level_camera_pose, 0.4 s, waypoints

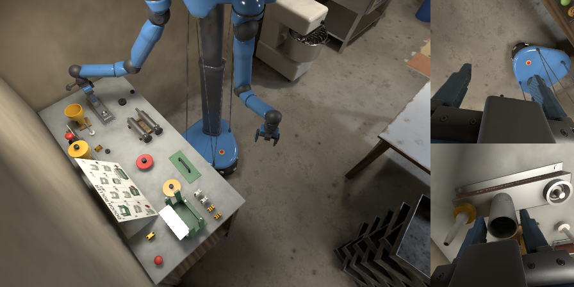R -785 1253 1085, 0 100 0, 64 0 -77, 54. L 297 1206 732, 0 100 0, -97 0 26, 94. Base. Camera 1380, 1 86 51, 100 -1 0
R304813521500600500564500423054 L574801433500600500403500526094 B500500500

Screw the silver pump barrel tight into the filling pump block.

R304813521500600500600500499055
